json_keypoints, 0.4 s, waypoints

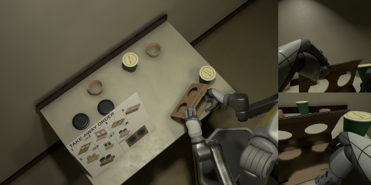R 405 23 17, 24 54 -81, 92 -40 0, 49, tips 11 6 133, 16 96 135, 7 47 80, -11 43 71. L 409 126 138, 62 -65 -44, -57 1 -82, 0, tips 18 -46 133, 24 -59 134, 10 -58 136, -11 -58 131. Base. Camera 238 661 1785, 25 -24 -94, -73 -68 -2
{"right": {"points": [377.1, -41.2, 114.6, 373.8, 37.1, 17.4, 437.2, 9.6, 17.6], "thumb": [11.4, 6.2, 133.1], "index": [16.2, 96.4, 135.3], "middle": [6.9, 46.7, 79.8], "ring": [-11.0, 43.0, 70.8]}, "left": {"points": [335.2, 204.2, 190.2, 403.8, 126.1, 129.3, 415.2, 125.9, 145.7], "thumb": [17.9, -45.8, 132.9], "index": [24.1, -59.1, 133.5], "middle": [9.7, -58.3, 136.1], "ring": [-11.5, -57.6, 131.0]}, "base": [0.0, 0.0, 0.000]}

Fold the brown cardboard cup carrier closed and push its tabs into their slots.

{"right": {"points": [376.3, -40.4, 106.0, 372.2, 37.2, 7.8, 438.0, 8.8, 8.7], "thumb": [11.4, 4.7, 133.0], "index": [16.0, 97.2, 135.2], "middle": [6.9, 46.9, 79.7], "ring": [-11.0, 43.5, 70.5]}, "left": {"points": [323.0, 198.6, 185.9, 394.3, 123.1, 124.9, 405.8, 123.5, 141.3], "thumb": [17.8, -44.6, 133.0], "index": [24.0, -60.3, 133.5], "middle": [10.4, -59.1, 136.3], "ring": [-11.5, -58.7, 131.0]}, "base": [0.1, -0.1, 0.000]}
